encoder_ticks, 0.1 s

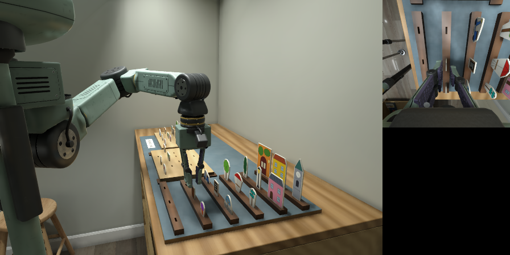R joints -23 109 78 131 68 87 25, 465 -250 86, 0 0 -100, 71 -70 0, 16. Torso joints 618. Base. Camera -54 -545 369, 84 49 -23, 50 -87 -1
1787,3283,2930,3534,2823,3040,2338,16,618,0,0,2048

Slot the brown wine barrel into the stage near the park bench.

1787,3280,2936,3536,2828,3036,2337,16,618,0,0,2048
